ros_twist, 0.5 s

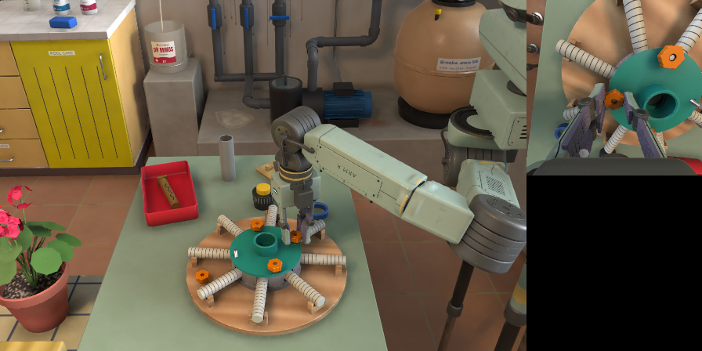R 612 136 91, 0 0 -100, 91 41 0, 26. Base. Camera 626 929 775, 5 -83 -56, -100 -4 -2

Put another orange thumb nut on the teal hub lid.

twist: {linear: {x: 0.000, y: -0.001, z: 0.000}, angular: {x: 0.00, y: 0.00, z: -2.25}}
gripper: {position: 0.022}
cmd_vel: {linear: {x: 0.000, y: 0.000}, angular: {z: 0.000}}
